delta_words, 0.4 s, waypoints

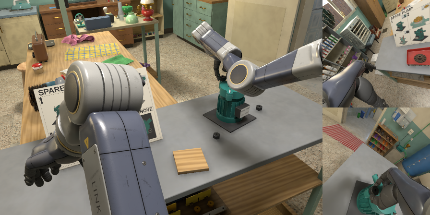R 248 486 1007, -1 100 1, 96 0 29, 11, tips 15 29 124, 16 64 125, 7 45 63, -10 43 56, -22 42 51. L -163 338 306, 0 100 0, 89 0 -45, 96, tips 15 12 123, 21 -106 124, 4 -106 125, -13 -107 122, -28 -104 102. Base. Camera 667, -2 53 85, 100 4 0

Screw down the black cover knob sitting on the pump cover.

R right 0 tipnear 1 ccw 7 open 4t500497500i500503500m500500500r500499500l501499501 L away 1 tipaway 0 B500500500
